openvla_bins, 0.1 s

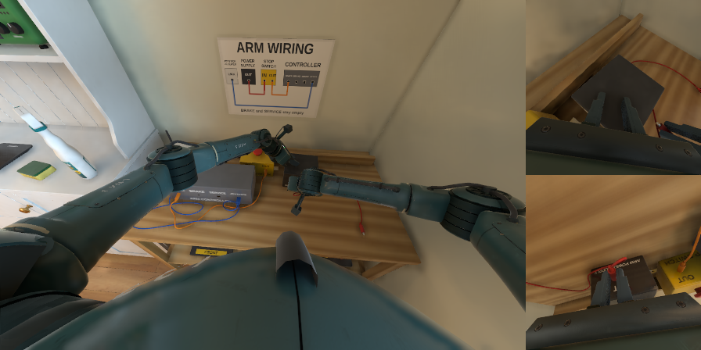R 148 54 675, 9 16 98, -98 -19 12, 12. L 130 -61 732, 66 29 69, 35 70 -62, 30. Base. Camera 612, 0 -67 -75

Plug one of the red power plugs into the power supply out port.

128 129 133 128 128 126 0 128 128 128 128 128 128 69 128 128 128
